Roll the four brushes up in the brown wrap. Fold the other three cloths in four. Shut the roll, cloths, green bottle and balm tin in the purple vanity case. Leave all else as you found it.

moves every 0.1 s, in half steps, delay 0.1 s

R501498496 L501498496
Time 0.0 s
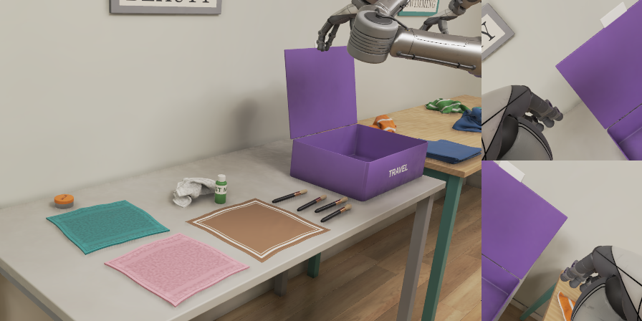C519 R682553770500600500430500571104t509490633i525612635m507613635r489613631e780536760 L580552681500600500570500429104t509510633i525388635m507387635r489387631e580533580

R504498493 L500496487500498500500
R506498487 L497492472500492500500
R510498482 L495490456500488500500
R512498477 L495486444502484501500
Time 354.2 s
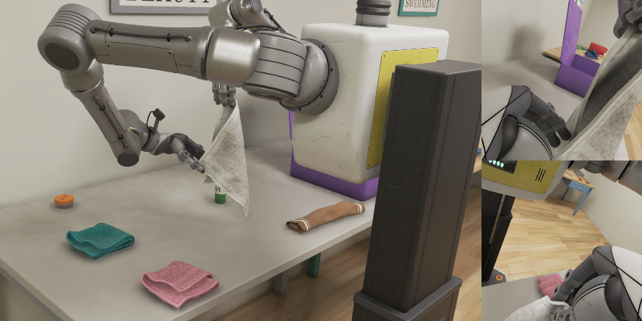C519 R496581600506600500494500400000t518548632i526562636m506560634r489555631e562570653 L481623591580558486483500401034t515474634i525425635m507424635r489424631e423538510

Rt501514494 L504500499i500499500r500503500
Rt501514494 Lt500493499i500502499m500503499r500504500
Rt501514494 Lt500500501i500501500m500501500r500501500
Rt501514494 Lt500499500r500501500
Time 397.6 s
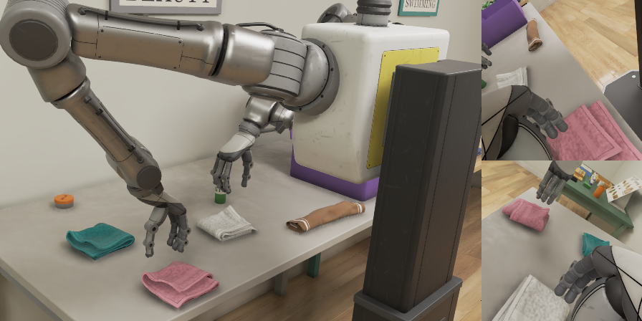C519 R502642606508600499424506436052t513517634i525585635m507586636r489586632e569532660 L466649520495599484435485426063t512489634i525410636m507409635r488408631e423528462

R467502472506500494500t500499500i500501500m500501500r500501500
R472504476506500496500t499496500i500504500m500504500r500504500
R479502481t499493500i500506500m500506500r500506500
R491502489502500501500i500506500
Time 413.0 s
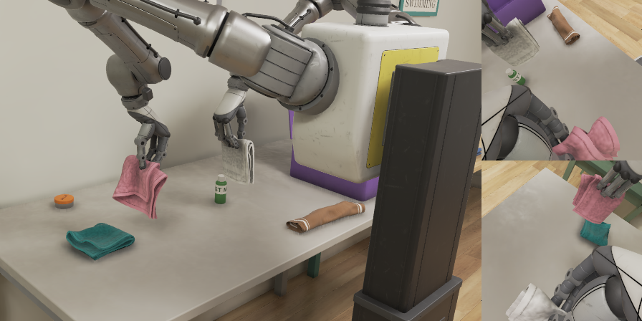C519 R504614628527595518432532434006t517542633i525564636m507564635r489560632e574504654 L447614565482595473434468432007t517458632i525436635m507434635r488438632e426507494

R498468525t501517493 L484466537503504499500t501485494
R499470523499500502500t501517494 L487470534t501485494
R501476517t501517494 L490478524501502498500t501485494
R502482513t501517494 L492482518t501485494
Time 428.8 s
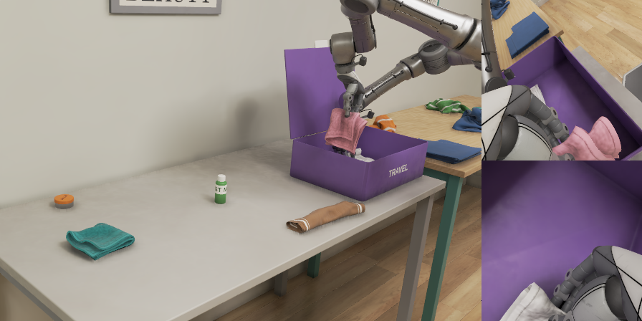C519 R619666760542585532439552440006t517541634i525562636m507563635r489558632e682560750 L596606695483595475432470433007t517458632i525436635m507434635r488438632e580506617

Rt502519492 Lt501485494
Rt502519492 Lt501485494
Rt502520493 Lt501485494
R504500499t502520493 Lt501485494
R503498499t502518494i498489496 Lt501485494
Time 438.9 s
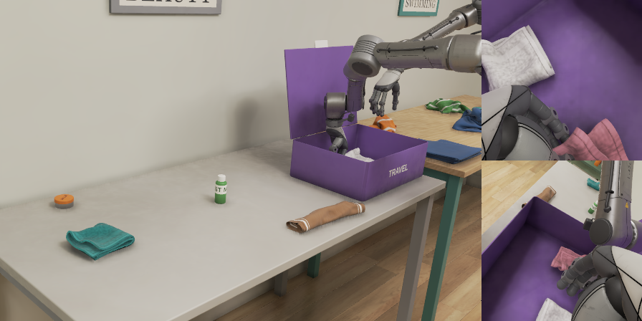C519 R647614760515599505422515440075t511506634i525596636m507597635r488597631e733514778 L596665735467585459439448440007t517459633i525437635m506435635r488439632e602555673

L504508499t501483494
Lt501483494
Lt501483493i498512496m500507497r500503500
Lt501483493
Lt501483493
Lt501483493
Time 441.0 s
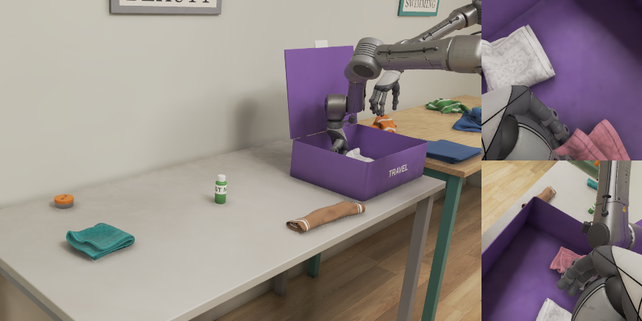C519 R647614760515599505422515440075t511506634i525596636m507597635r488597631e733514778 L597666736468586460439449440010t517461634i525436635m506435636r489438632e602556673

L504494501503500499500t499506500i500496500m500497500r500494500
L504496501503500499500t500503500i500499500m500499500r500499500
L504496501503500499500t499505500i500496500m500496500r500496500
L506496502503500499500t500501500i500498500m500498500r500499500
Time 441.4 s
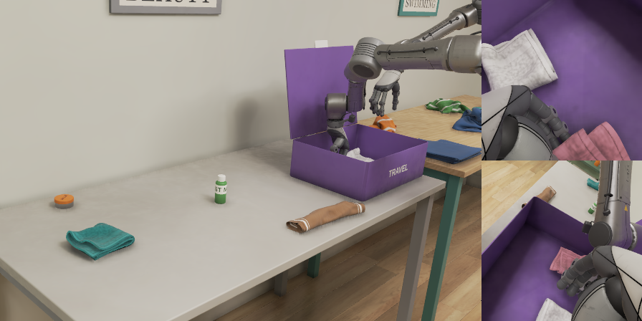C519 R647614760515599505422515440075t511506634i525596636m507597635r488597631e733514778 L597665737469587461438450439019t516467634i525432635m506432636r489432631e602556673

L508496502503500497500t499504500i500495500m500495500r500495500
L510496503t500501500i500498500m500498500r500498500
L509494505503500497500t499504500i500496500m500496500r500495500
L511494506503500497500t500501500i500499500m500499500r500499500
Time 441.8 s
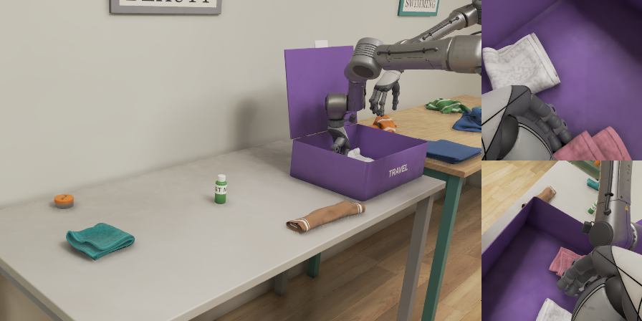C519 R647614760515599505422515440075t511506634i525596636m507597635r488597631e733514778 L599665738470588462438452438026t515470634i525428635m507428636r489428631e602556673

L508494502504500495500t499504500i500496500m500496500r500496500
L506490500506500496500t500501500i500499500m500499500r500499500
L501480496509500492500t499504500i500496500m500496500r500496500
L498466493511500491500t500501500i500499500m500499500r500499500
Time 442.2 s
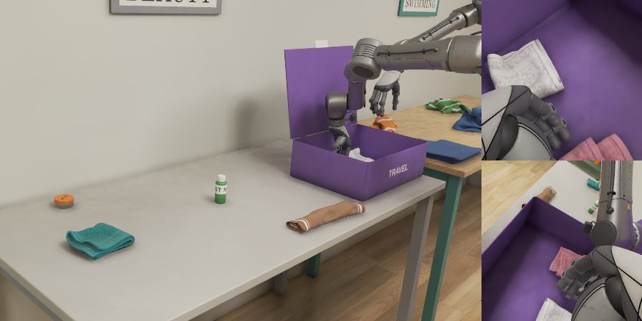C519 R647614760515599505422515440075t511506634i525596636m507597635r488597631e733514778 L600663740473590465436456437032t515473634i525425635m507425636r489424631e600555671

L496448486513500487500t499505500i500496500m500496500r500496500e465470465
L493436483513500485500t499507500i500493500m500493500r500494500e461464458
L492434480513500487500t499508500i500492500m500492500r500493500e463466459
L492440479509500490500r500495500e470468463
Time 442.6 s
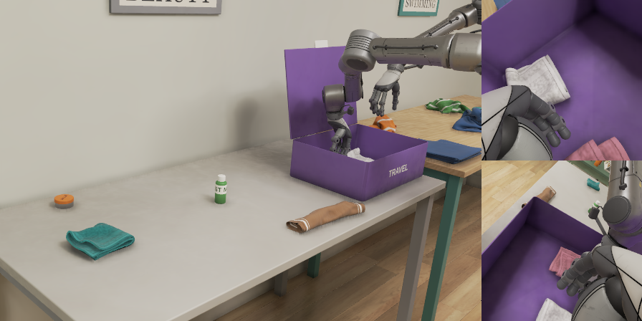C519 R647614760515599505422515440075t511506634i525596636m507597635r488597631e733514778 L599653738481595474432468433044t514479634i525419635m507419636r489419631e591546662

L493444477506500494500
L492444474504500495500
L488446471502500494500
L487448468502500494500
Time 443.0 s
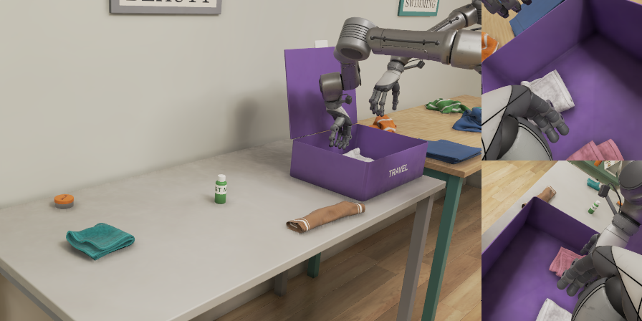C519 R647614760515599505422515440075t511506634i525596636m507597635r488597631e733514778 L598641733486597478431475432051t513483634i525415635m507415636r489415631e586538654

L490450467503500497500e483470463
L490452465e485470468
L490458465501500498500e487476468
L492462466501500496500e488480467
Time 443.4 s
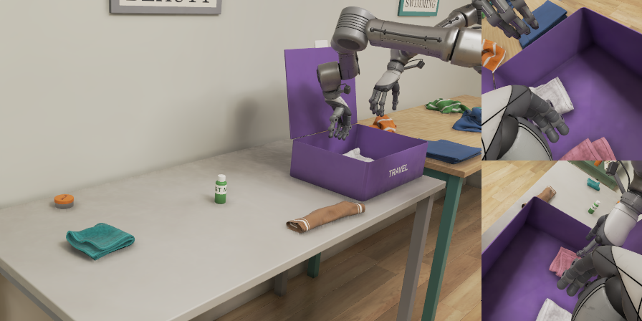C519 R647614760515599505422515440075t511506634i525596636m507597635r488597631e733514778 L595631727487597480431477432051t513483634i525415635m507415636r489415631e582531645

L496466461
L498468455
L499468451501500498500
L502470450
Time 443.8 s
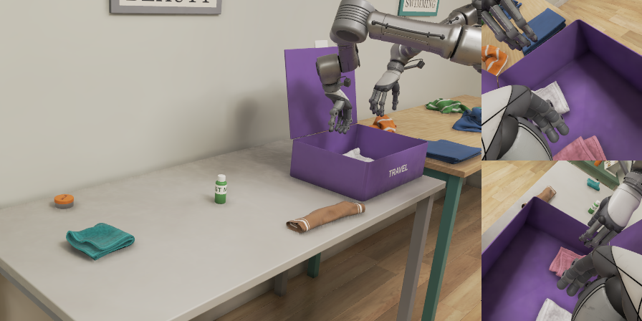C519 R647614760515599505422515440075t511506634i525596636m507597635r488597631e733514778 L594624719489598481430479431051t513483634i525415635m507415636r489415631e579525635

L502474450
L502478454
L504484463
L504488474501500498500e499490485
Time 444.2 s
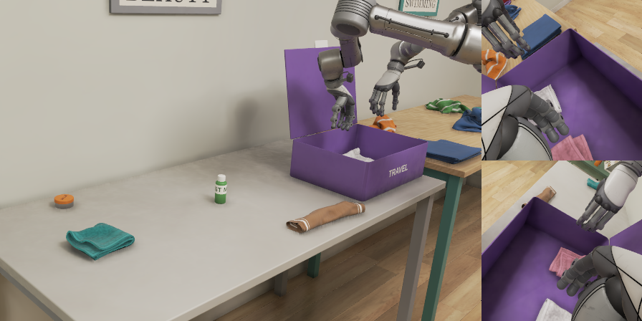C519 R647614760515599505422515440075t511506634i525596636m507597635r488597631e733514778 L594619709489598482430480431051t513483634i525415635m507415636r489415631e577521626

L504494487e500496494
hold
hold
hold
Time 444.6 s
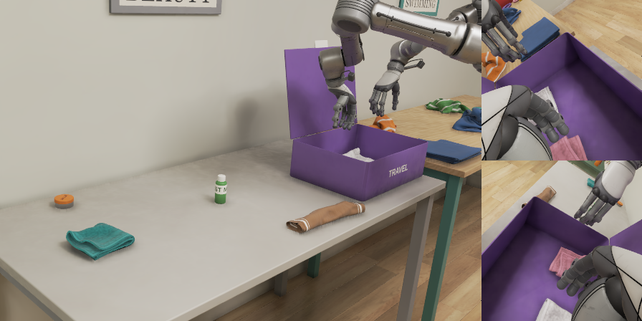C519 R647614760516599505422515440075t511506634i525596636m507597635r488597631e733514778 L594618707490598482430481431051t513483634i525415635m507415636r489415631e577519625

hold
hold
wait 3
B500503500
B501509500
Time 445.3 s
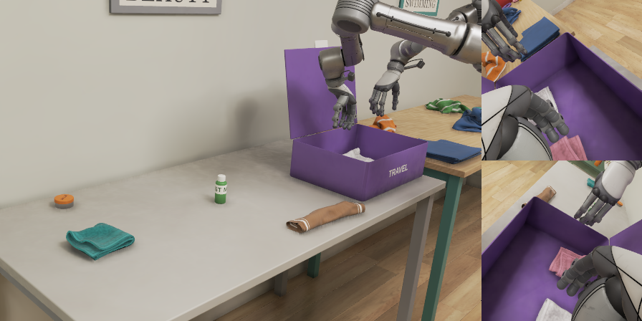C519 R647614760515599505422515440075t511506634i525596636m507597635r488597631e732514777 L594618707490598482430480431051t513483634i525415635m507415636r489415631e577519625

L501500498 B502515500
B503520500
B504525500
B505531499
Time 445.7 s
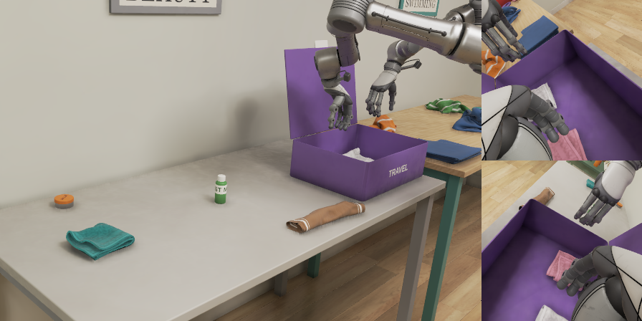C519 R641614755515599505422515440075t511506634i525596636m507597635r488597631e726514773 L587619702490598482430480431051t513483634i525415635m507415636r489415631e570520620

B505536499
B505541500
B506545500
B507550500
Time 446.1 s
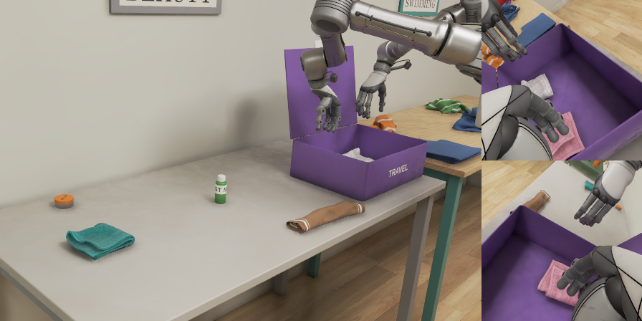C519 R627614745515599504422515440075t511506634i525596636m507597635r488597631e712514762 L574619692490598482430480432051t513483634i525415635m507415636r489415631e557520610

B508554499
B508557499
B508561500
B509564500
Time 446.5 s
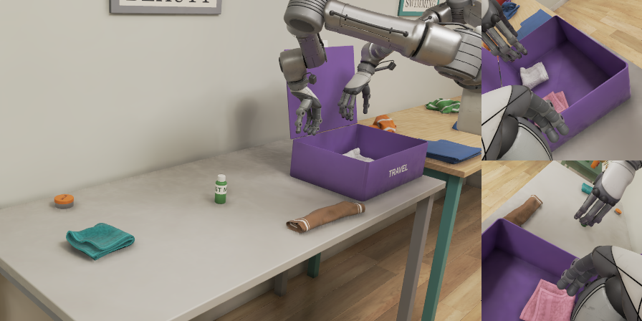C519 R608614731515599504422515440075t511506634i525596636m507597635r488597631e693514748 L555619678490598482430480432051t513483634i525415635m507415636r489415631e537520596

B510568499
B510570499
B510572500
B510573500
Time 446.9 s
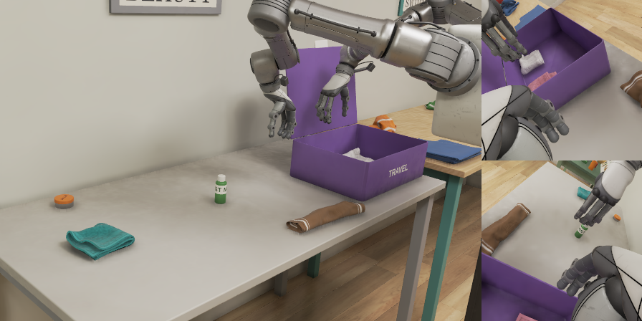C519 R584614713515599505421515440075t511506634i525596636m507597635r488597631e670514730 L531619661490598482430480432051t513483634i525415635m507415636r489415631e513520579

B510574500
B510575499
B511576499
B511576499
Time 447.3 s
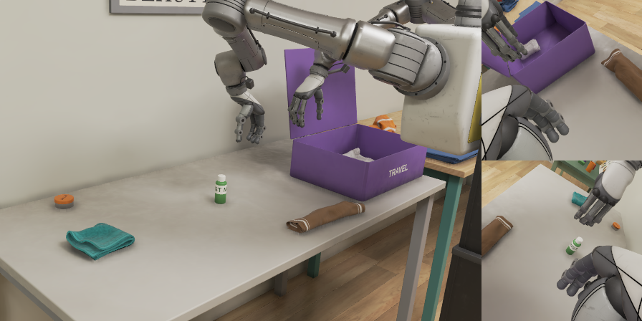C519 R555613692515599505421515440075t511506634i525596636m507597635r488597631e644514711 L502618639490598482429480432051t513483634i525415635m507415636r489415631e487520560

L501498498 B511575500
B510574500
B510574499
B510572499
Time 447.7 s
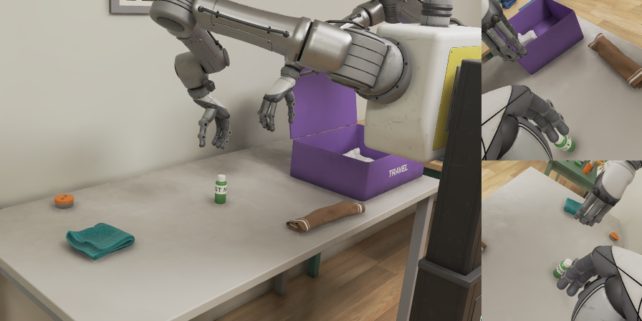C519 R533614675516599504421515440075t511506634i525596636m507597635r488597631e619514692 L479619623490598482429481432051t513483634i525415635m507415636r489415631e462520541

B510569500
B509566500
B509564499
B508561499
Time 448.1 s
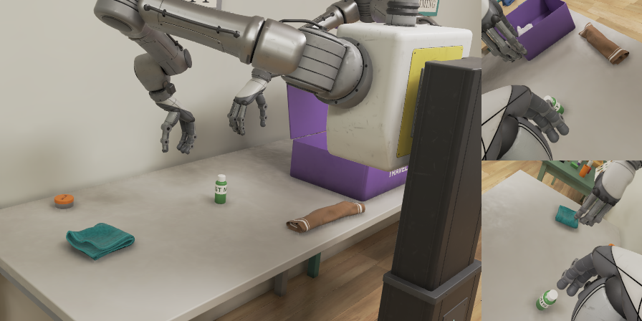C519 R510614658516599505421515440075t511506634i525596636m507597635r488597631e596514676 L456619606490598482429481432051t513483634i525415635m507415636r489415631e439520525

B508557500
B507554500
B507550499
B506545499
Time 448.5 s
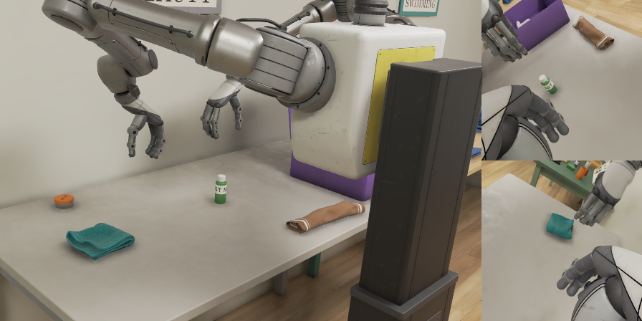C519 R489613643516599505421515441075t511506634i525596636m507597635r488597631e577514662 L435619591490598482429481432051t513483634i525415635m507415636r489415631e420520511

B506539500
B505535500
B504530500
B503525500
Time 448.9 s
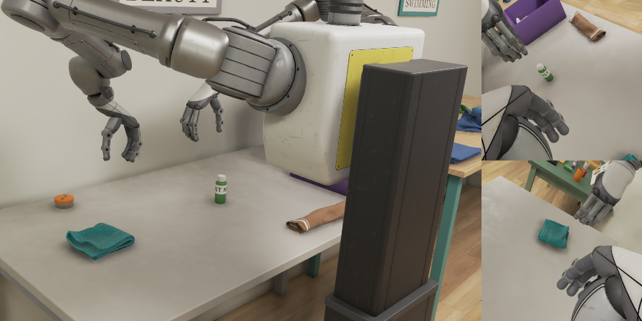C519 R478614635516599505421515441075t511506634i525596636m507597635r488597631e565514653 L424619583490598482429481432051t513483634i525415635m507415636r489415631e407520502

B503519500
B502514500
B501508500
B501503502
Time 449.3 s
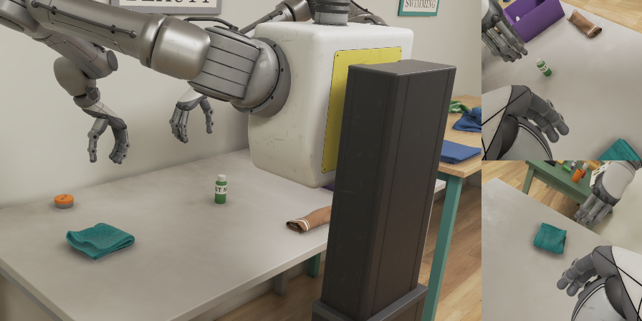C519 R473614632516599505421515441075t511506634i525596636m507597635r488597631e560514649 L420619580490598482429481432051t513483634i525415635m507415636r489415631e402520498

B500500511
B500500526
B500500542
B500500555
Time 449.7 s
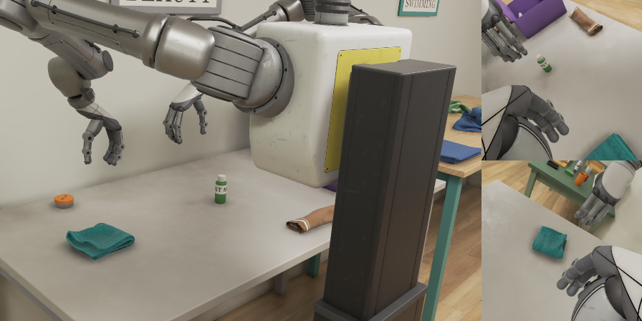C519 R465614627515599505425515435075t511506634i525596636m507597635r488597631e549514649 L415618571491598481434480428051t513483634i525415635m507415636r489415631e403520488

B500500565
B500500570
B500500570
B500500566
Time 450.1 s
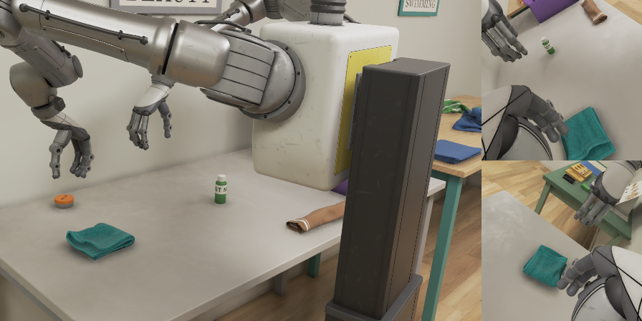C519 R442614607514599508440515422075t511506634i525596636m507597635r488597631e520514646 L404619542495598480450481416051t513483634i525415635m507415636r489415631e408520459

B500500558
B500500545
B500500529
B500500513
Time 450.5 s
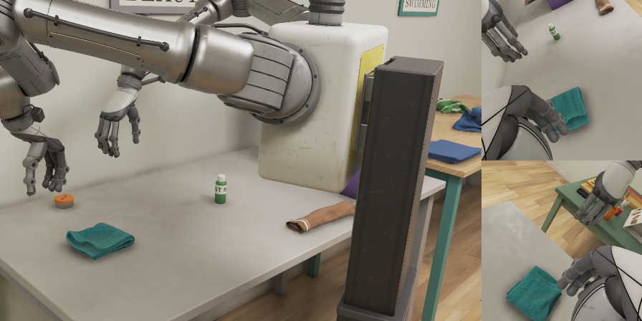C519 R428613590513599511451515414075t511506634i525596636m507597635r488597631e501514640 L399619522498598480462481410051t513483634i525415635m507415636r489415631e415520440

hold
hold
hold
hold
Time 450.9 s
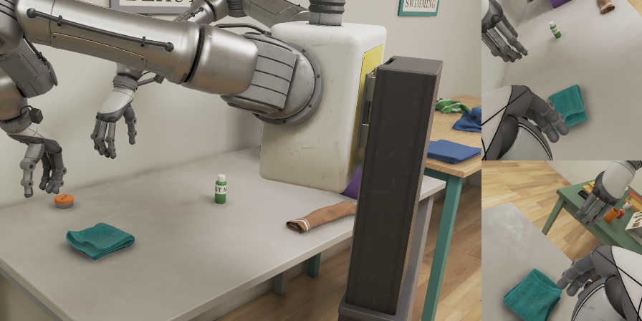C519 R428614590512599510451515414075t511506634i525596636m507597635r488597631e500514640 L400618521498598480462480410051t513483634i525415635m507415636r489415631e416520439

hold
R494506506501504504500t500499500i500501500m500501500r500501500 L506504506500502500500
R484514518503510509500t500498500i500503500m500502500r500502500 L511510518500504500500
R472522529504516514500 L514516528500504500500
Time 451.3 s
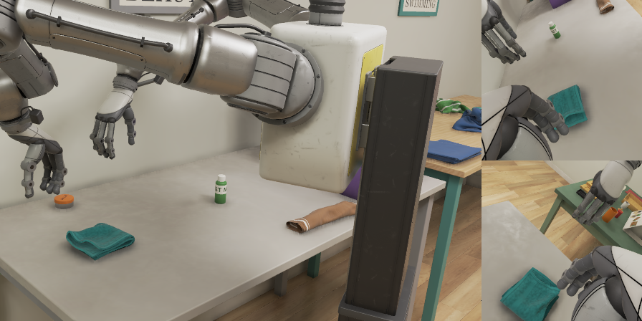C519 R426615592510599511448515416076t511505634i525597636m507597635r488598631e500515640 L400620523498598480461481410051t513483634i525415635m507415636r489415631e415521441

R464526533503518516500t500497500i500503500m500503500r501503500 L514520534499506502500
R460532538505520516500e479506487 L515524537499508502500
R455536540506520519500t500497500i500502500m500503500r500503500e470496476 L519526540497508501500
R453536540508522521500e472510482 L521526540497508501500
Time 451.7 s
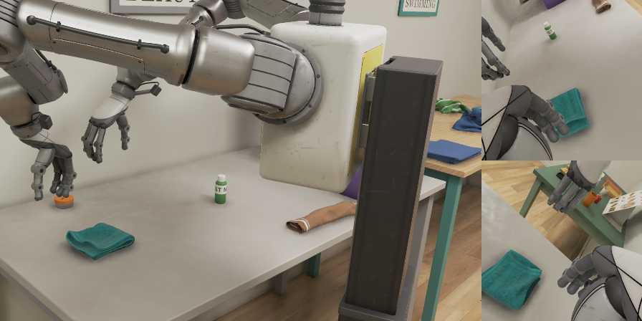C519 R416623602499599514433510426083t511501634i525601636m507601635r489601632e497514638 L404626532496598478456479413051t513483634i525415635m507415636r489415631e413524449

R455538536508522520500e492552510 L520526542499508502500
R458540533507518517500i500501500e507592530 L520526542500508500500
R457540534505518516500e513606532 L520526542499508502500
R455540534508518515500e505600518 L518524542499506502500
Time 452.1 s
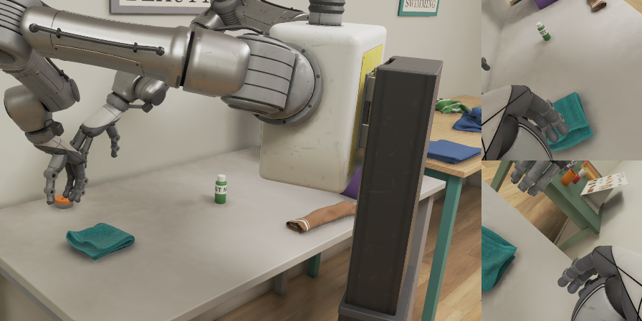C519 R406631609491598520423506437085t510501634i525602636m507602635r488602632e497528641 L407631541494597478451478416051t513483634i525415635m507415636r489415631e412528459

R453540529508518513500 L519524540499506502500
R448544523508518513500 L521526540499508502500
R445546520508518513500 L520528542499508502500e504526558
R443546519509516511500 L521526545497508501500e507528557
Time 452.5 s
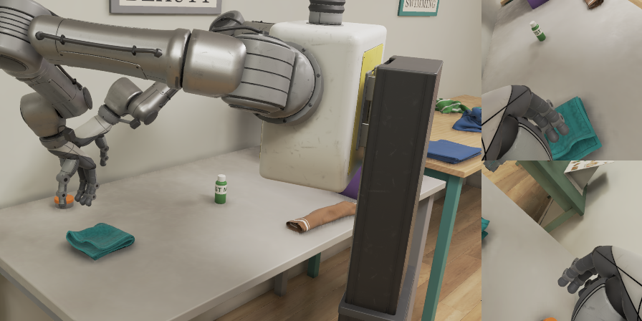C519 R396640614487596526416503446085t510501634i525602636m507602635r488602632e495546641 L411637549493597477447477418051t513483634i525415635m507415636r489415631e413533470

R445546520509516511500 L519524544497508503500e507532555
R449542515509514511500 L519522540499506504500e508528553
R455538510508514509500 L519520533499506502500
R462528507506510506500 L514514528499506502500
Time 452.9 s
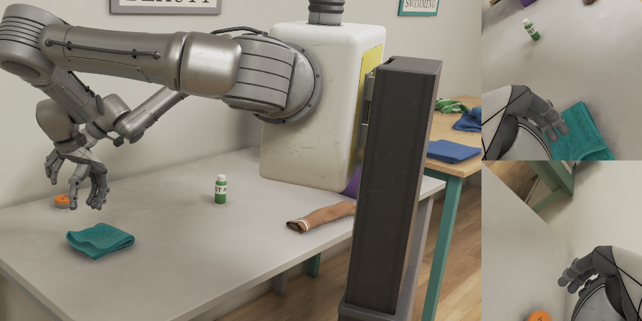C519 R384649619485593533411501455085t510501634i525602636m507602635r488602632e490560635 L414642558490596475444474422051t513483634i525415635m507415636r489415631e415537480

R472522503504508506500 L511512518
R485510499 L508506509
hold
R503498499502500501500
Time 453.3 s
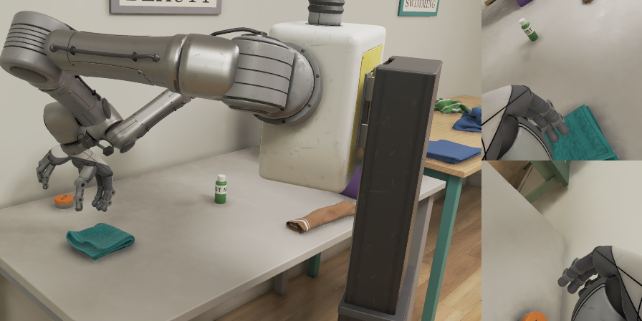C519 R380652620484592535409500459085t510501634i525602636m507602635r488602632e488565631 L415644561489596475443474423051t513483634i525415635m507415636r489415631e416539484

R503498499
hold
hold
hold
R503496497 L501498496
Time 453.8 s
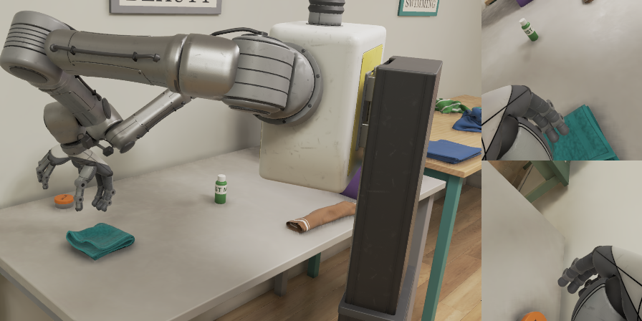C519 R380652620484592535409500459085t510501634i525602636m507602635r488602632e488565631 L415644561489596475443474423051t513483634i525415635m507415636r489415631e415539483

R501496496
R501496496 L501498496
hold
hold
hold
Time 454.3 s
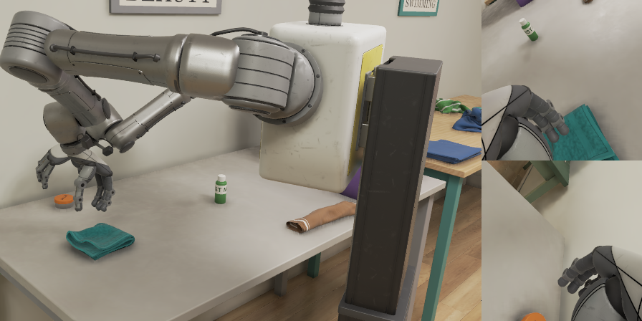C519 R380652619484592535409500459085t510501634i525602636m507602635r488602632e488565631 L415644561489596475443474423051t513483634i525415635m507415636r489415631e415539483

R502504501
R503512503t500499500
R503520505t500501500m500499500
R501524504t500506500i499497500m500498500r500499500
R500526506t500501500i500499500m500499500
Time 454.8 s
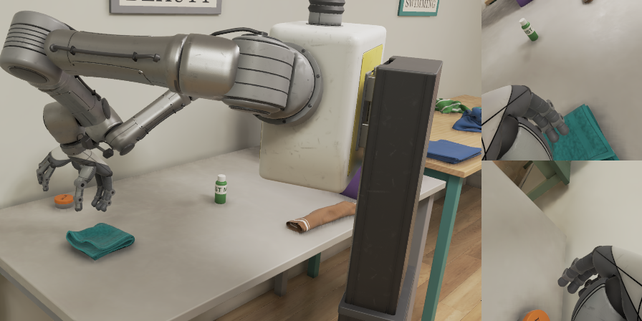C519 R380655621484592535409500459085t510501634i525602636m507601635r488602632e488568630 L415644561489596475443474422051t513483634i525415635m507415636r489415631e415539483

R499528508t500503500i500498500m500498500
R499530510t500498500i500500499m499500500
R499530510m500499500r500499500
R497532510t500500499i500501500m500499500r500498500
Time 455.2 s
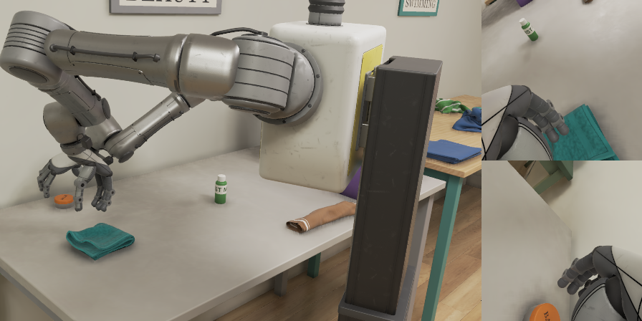C519 R379662623484592535409500459080t511503634i525599635m506600635r488601631e487573627 L415644561489596475443474423051t513483634i525415635m507415636r489415631e415539483

R496534511t500506500i500498501m500498500r500497500
R498526508t500500499i500497500m500498500
R500516506t500502500i500498500m500499500
R502506501t500507500i500496500m500497500r500499500
